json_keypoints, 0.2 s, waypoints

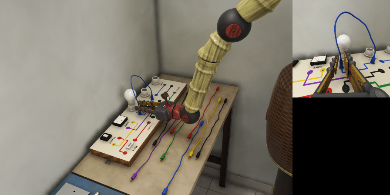R 760 52 81, 97 -15 -21, -15 -99 0, 19. Base. Camera 145 1004 878, 43 -71 -55, -88 -46 -9
{"arm": {"points": [644.1, 70.1, 105.6, 763.1, 71.4, 80.7, 757.2, 33.0, 80.9]}, "base": [0.0, 0.0, 0.000]}

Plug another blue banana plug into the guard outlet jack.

{"arm": {"points": [644.3, 70.1, 105.9, 762.4, 65.5, 81.1, 758.3, 38.8, 81.2]}, "base": [0.1, 0.0, 0.000]}
